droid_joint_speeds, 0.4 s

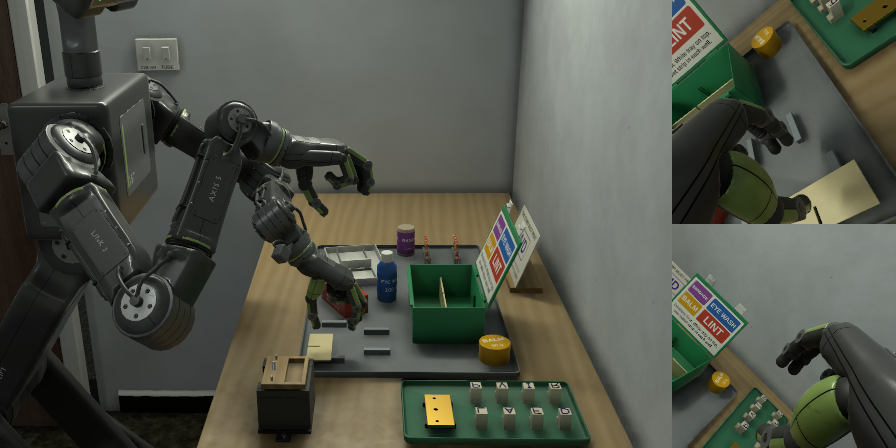R joints 47 43 -19 132 46 -88 31, 481 -183 353, 39 13 -91, 86 29 41, 58, tips 15 10 124, 23 83 125, 6 84 125, -10 40 66, -22 39 59. L joints 55 7 -81 96 18 -90 84, 459 -70 70, 1 -4 -100, -100 -2 -1, 50, tips 15 -14 125, 24 -79 125, 6 -79 125, -10 -40 66, -22 -39 60. Torso joints 447. Base. Camera 517 -1423 778, -4 93 -35, 100 3 -2

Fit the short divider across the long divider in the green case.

[0.00, 0.00, 0.00, 0.00, 0.00, 0.00, 0.00, 0.40, 0.000, 0.000, 0.000, 0.000, 0.000, 0.000, 0.000, 0.000, 0.000, 0.000, 0.000, 0.000, 0.000, 0.000, 0.000, -0.10, -0.10, -0.07, -0.02, -0.10, -0.03, 0.08, 0.48, 0.000, 0.000, 0.000, 0.000, 0.000, 0.000, 0.000, 0.000, 0.000, 0.000, 0.000, 0.000, 0.000, 0.000, 0.000, 0.000, 0.000, 0.000, 0.000]
